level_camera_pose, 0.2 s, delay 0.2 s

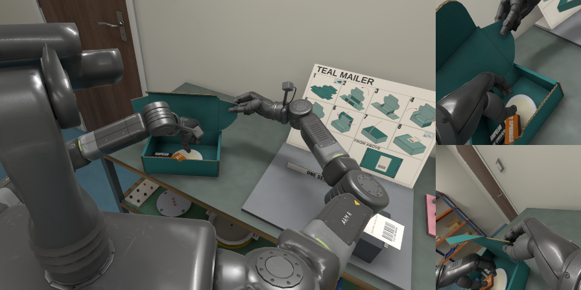R 56 459 733, -95 29 -10, -13 -9 99, 0, tips 14 40 124, 23 51 125, 6 53 125, -10 43 56, -22 42 51. L -72 560 659, 6 99 12, -42 13 -90, 28, tips 15 -25 124, 24 -68 125, 6 -68 125, -10 -40 66, -21 -39 60. Base. Camera 1441, 2 65 76, 100 -3 0
R514615433405529490487491599000t500500500i500500500m500500500r500500500l500500500 L482640415506599512458513410028t500500500i500500500m500500500r500500500l500500500 B500500500

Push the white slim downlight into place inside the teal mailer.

R514615433405530490487492599000t503529485i496482491m499493497r500499500 L482641415506599513458514410027t500498500i500502500m500502500l500500499
